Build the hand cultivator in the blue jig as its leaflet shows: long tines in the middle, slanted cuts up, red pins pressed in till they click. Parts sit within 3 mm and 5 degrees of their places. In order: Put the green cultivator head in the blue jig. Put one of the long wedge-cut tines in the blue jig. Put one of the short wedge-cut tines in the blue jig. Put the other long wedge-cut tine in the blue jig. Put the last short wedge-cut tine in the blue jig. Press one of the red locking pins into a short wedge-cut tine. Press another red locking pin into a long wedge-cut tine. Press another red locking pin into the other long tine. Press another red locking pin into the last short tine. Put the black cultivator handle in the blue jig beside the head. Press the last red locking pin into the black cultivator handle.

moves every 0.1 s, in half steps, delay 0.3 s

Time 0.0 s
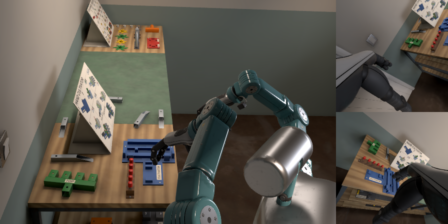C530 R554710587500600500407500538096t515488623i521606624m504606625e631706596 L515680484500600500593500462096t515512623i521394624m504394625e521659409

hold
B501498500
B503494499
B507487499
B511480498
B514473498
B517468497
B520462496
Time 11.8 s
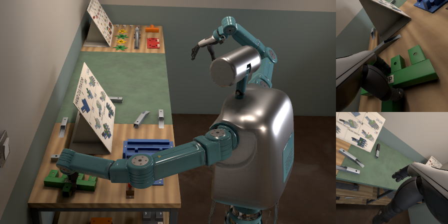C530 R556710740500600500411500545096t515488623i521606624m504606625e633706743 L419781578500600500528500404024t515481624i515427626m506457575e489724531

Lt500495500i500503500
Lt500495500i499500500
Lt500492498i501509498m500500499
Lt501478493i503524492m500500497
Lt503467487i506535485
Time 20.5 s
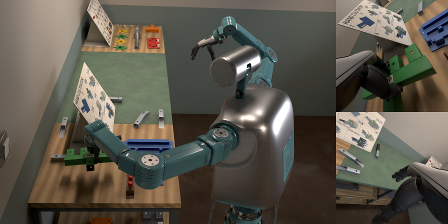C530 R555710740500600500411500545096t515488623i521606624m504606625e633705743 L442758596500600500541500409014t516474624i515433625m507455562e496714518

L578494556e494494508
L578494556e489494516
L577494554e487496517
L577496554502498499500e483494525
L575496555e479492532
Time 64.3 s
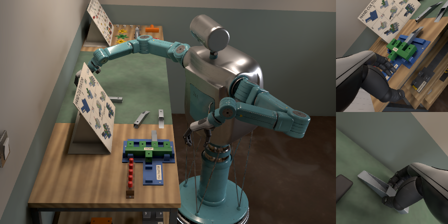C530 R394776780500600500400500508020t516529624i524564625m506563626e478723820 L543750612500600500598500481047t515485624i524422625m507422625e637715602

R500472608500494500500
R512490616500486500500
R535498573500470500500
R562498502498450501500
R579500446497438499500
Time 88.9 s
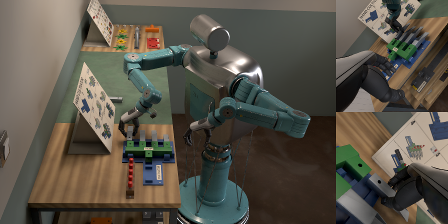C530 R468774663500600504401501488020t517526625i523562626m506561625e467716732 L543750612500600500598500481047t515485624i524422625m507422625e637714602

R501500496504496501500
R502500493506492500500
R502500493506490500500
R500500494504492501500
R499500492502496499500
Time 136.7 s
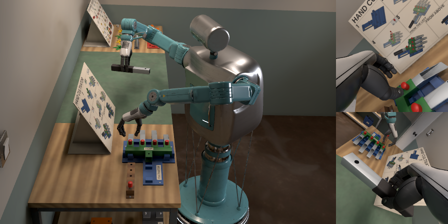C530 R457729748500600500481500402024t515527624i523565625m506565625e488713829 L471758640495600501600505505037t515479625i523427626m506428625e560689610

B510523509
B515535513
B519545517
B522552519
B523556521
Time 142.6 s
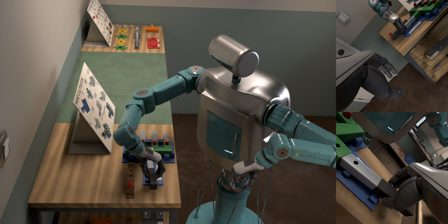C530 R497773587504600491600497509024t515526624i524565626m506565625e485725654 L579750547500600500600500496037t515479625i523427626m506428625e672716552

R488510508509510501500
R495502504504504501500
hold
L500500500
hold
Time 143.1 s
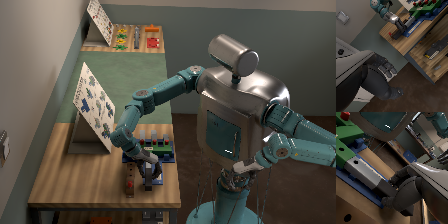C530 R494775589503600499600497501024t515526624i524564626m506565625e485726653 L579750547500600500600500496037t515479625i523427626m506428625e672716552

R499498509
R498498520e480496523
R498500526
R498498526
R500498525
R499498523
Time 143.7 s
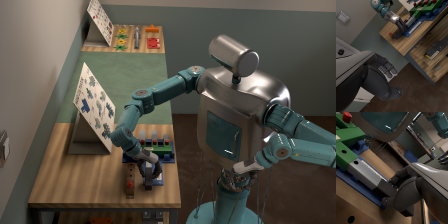C530 R494775592502600499600498501024t515526624i524564626m506565625e482725657 L579750547500600500600500496037t515479625i523427626m506428625e672716552

R500500519
R499500515
hold
R499498504
hold
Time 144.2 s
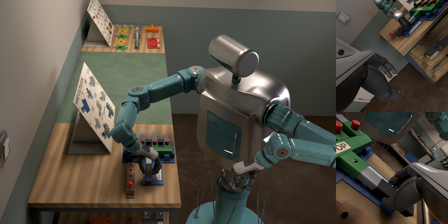C530 R494776598502600499600498501024t515526624i524564626m506565625e478726663 L579750547500600500600500496037t515479625i523427626m506428625e672716552

hold
R498500501t503516496i499492498m500492497
Rt501506499i500497499m500497499
R500500500t500499500i500501500m500501500
R500496500t500499500i500501500m500501500
R500478500t500498500i500502500m500502500
R500454500500502500500t500498500i500502500m500502500
R497426497500510500500t500495500i500507500m500506500e493460504
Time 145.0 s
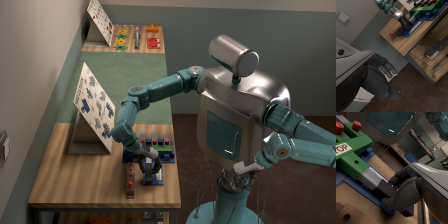C530 R494775598503600499600497501027t514524624i524566626m506567626e478726664 L579750547500600500600500496037t515479625i523427626m506428625e672716552

R496412493500520500500t501496500e491452510
R491438486500542500500t501498500
R487476479500560500500i500501500m501501500
R483496476500570500500
R485500475500572500500e481494544
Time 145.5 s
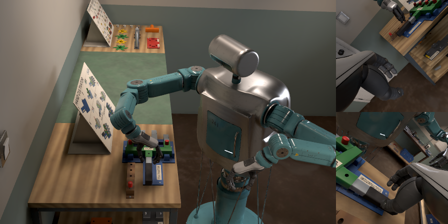C530 R493759596502600498599498485038t515520624i524573626m506573626e476718666 L579750547500600500600500496037t515479625i523427626m506428625e672716552

R485502475500572500500e484490541
R483504476500572500500e487488536
R483504476500572500500e489484531
R486504477500570500500e492478526
R485502475500570500500
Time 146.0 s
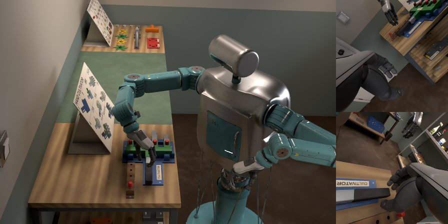C530 R489759590500600499569499428038t515520624i524573626m507573626e472716676 L579750547500600500600500496037t515479625i523427626m506428625e672716552

R485502475500572500500
R485502475500572500500
R486502477499572498500
R485502475499572498500
R485502475500572500500
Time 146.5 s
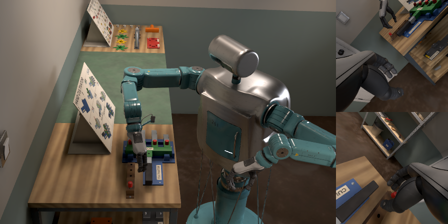C530 R484760584499600500511500401038t515520624i524573626m507573626e471709679 L579750547500600500600500496037t515479625i523427626m506428625e672716552

R485502475500572500500e521476455
R483502476500572500500
R483502476500572500500
R485504475500572500500
R485504475500570500500
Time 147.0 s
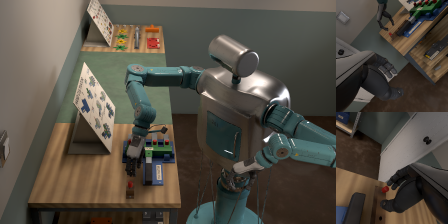C530 R480760577500600500449500414038t515520624i524573626m507573626e476704670 L579750547500600500600500496037t515479625i523427626m506428625e672716552

R489506479500562500500e539500440
R491516486500546500500e533502453
R495522491500530500500
R497516497500514500500
hold
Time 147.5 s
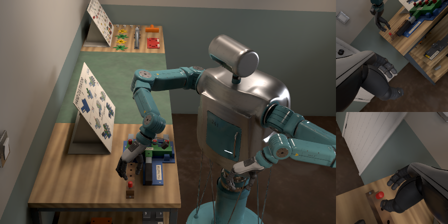C530 R477762572500600500410500456038t515520624i524573626m507573626e484704655 L579750547500600500600500496037t515479625i523427626m506428625e672716552

R500502500
hold
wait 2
R500514500t500505500i500494500m500494500
R500528500
R501534497t500505500i500493500m500494500
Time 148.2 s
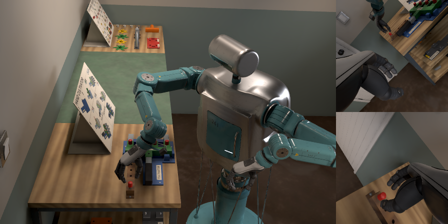C530 R476764571500600500408500461038t515520624i524573626m507573626e486705653 L579750547500600500600500496037t515479625i523427626m506428625e672716552

R501528497t500504500i500493500m500494500
R500518500t500504500i500493500m500494500
Rt500504500i500493500m500494500
Rt500505500i500493499m500494499
Rt500505500i500493500m500494500
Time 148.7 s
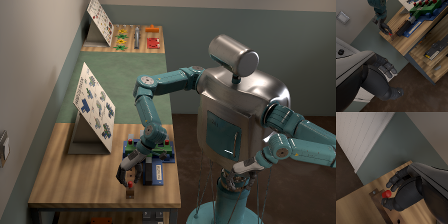C530 R477771571500600500408500461023t515526624i524564626m507565626e486709652 L579750547500600500600500496037t515479625i523427626m506428625e672716552

Rt500505500i500494500m500494500
Rt500502499i499499499m500499499
Rt501509497i499497497m499497497
Rt501517495i498494497m499494496
R500494500t502521493i498491497m499491496
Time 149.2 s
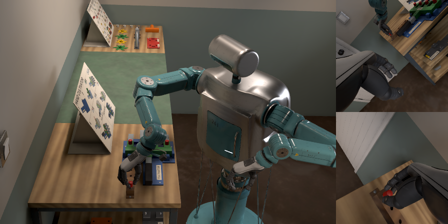C530 R476771571500600500408500461012t515530625i525556626m507557626e486709652 L579750547500600500600500496037t515479625i523427626m506428625e672716552

R500486500t502519494i498491497
R500474500i498489496m500490496
R501458502
R503428508
R507410521e494448521
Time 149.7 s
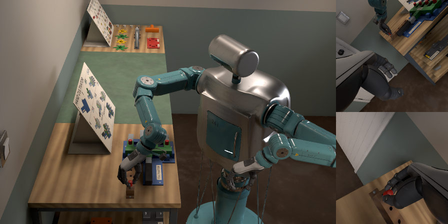C530 R476769571500600500408500461009t515533624i524556625m506558625e485708653 L579750547500600500600500496037t515479625i523427626m506428625e672716552

R520432559t501513496i498494498m499493497e478446547
R531466597t501514496
R535490617
R538498620t501516495i498492497m499491496
R538502620t501518494i497491496e472486579
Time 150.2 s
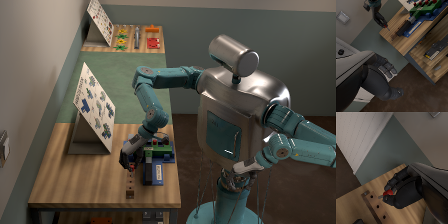C530 R479753580500600500408500461009t515532624i525555625m507558625e481697663 L579750547500600500600500496037t515479625i523427626m506428625e672716552

R538502618t502519493i497490496m499490495e477486577
R536508614e482494572
R532516601e484504560
R520526567e493510534
R511536532
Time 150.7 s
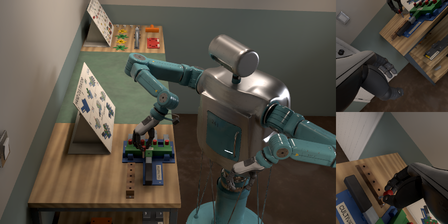C530 R490752611499600499408499461009t515533624i523555625m506557625e473694684 L579750547500600500600500496037t515479625i523427626m506428625e672716552

R503528509t501515495i499492497m500492496
Rt501512497i499493498m500493497
hold
hold
R499504498504500501500t501514496
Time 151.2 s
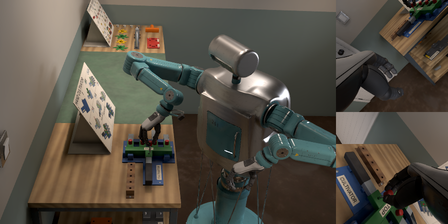C530 R493758623500600500408500461009t515532624i524555625m506557625e472697689 L579750547500600500600500496037t515479625i523427626m506428625e672716552

R497506497508500499500
R495506497
R496506499
R496508501
R496510499
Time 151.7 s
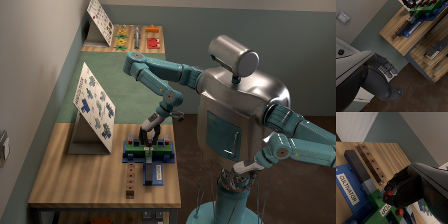C530 R493759623500600503408502461010t515532624i524555626m506557625e472697688 L579750547500600500600500496037t515479625i523427626m506428625e672716552

R498510501
R500510500
hold
hold
R500500500
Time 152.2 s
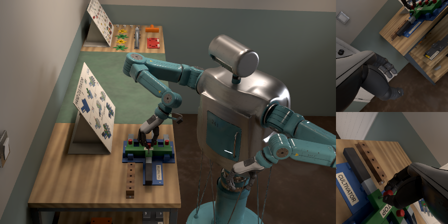C530 R492761623500600504408502461010t515532624i524555626m506558625e471698688 L579750547500600500600500496037t515479625i523427626m506428625e672716552

hold
R500502500t502516495i498492497m499492496
R500510500t502521493i497490496m499490495
R500518500t502521492
R501524502t502522492i497488495m500488495
R501528502t503524491m500487494
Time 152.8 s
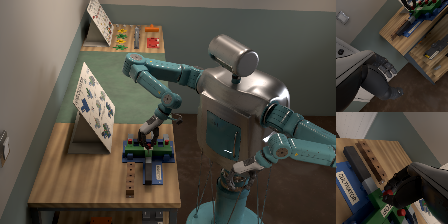C530 R492762623500600503408502461009t515532624i524555626m506557625e471699688 L579750547500600500600500496037t515479625i523427626m506428625e672716552

R500528500t503526490i497486494m499486493
R501530502t504529488i497485494m498484493
R501532502t504531487i496485493m498484492
R501526502
Ri496486494m500484492
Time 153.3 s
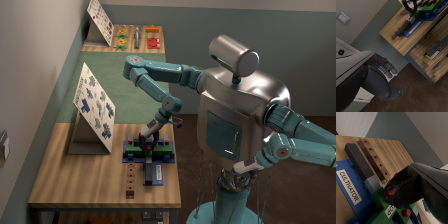C530 R492767622500600503408501461008t515533624i524554625m506557625e471702687 L579750547500600500600500496037t515479625i523427626m506428625e672716552

hold
hold
hold
R497506503
R497502503
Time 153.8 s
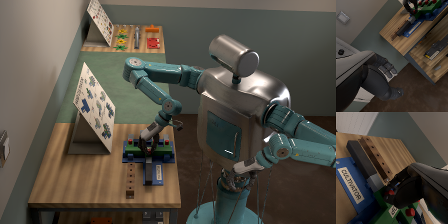C530 R493769622500600503408501461005t514534624i523554625m501555624e471703686 L579750547500600500600500496037t515479625i523427626m506428625e672716552

R497498503t504529487i497484492
R497498503
hold
Rt502528488m504486492
R496498501
hold
Rt501522492i497487495
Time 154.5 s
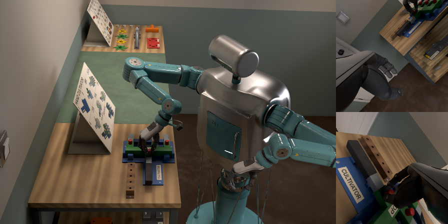C530 R493769623501600503408502461005t515535624i524554625m501554624e471703686 L579750547500600500600500496037t515479625i523427626m506428625e672716552

R496500501t500508498i499496498m502496498
R496502501t500499500i500501500m500501500e502494499
Rt500499500i500501500
R498498501t500499500i500502500m499502500
R498482501t500499500i499502500m499502500
R501458502t500496499i500508499m500507500
R513432506t500490499i501515499m501513500
R525416511t500489500i500516500m503514501
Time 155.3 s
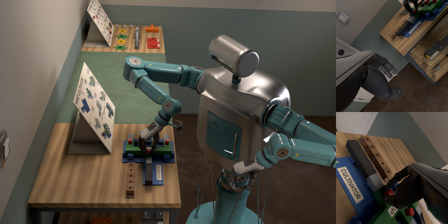C530 R492768623501600504408502461010t515531624i524557626m500556625e471701686 L579750547500600500600500496037t515479625i523427626m506428625e672716552

R539414516t500492501i500510501m504511501e519444500
R549424519t500497501
R542442518m503502500
R530462513m502501500
R515482506i500499500m502500500
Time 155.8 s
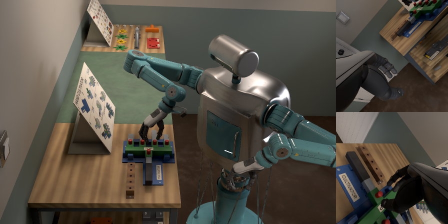C530 R498749625500600503408501461037t515520624i524573626m503572626e474689688 L579750547500600500600500496037t515479625i523427626m506428625e672716552

R504494501
hold
hold
hold
hold
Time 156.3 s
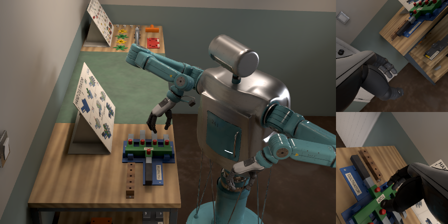C530 R504742627500600503408502461037t515521625i524573626m506573626e476686687 L579750547500600500600500496037t515479625i523427626m506428625e672716552

hold
hold
hold
hold
hold
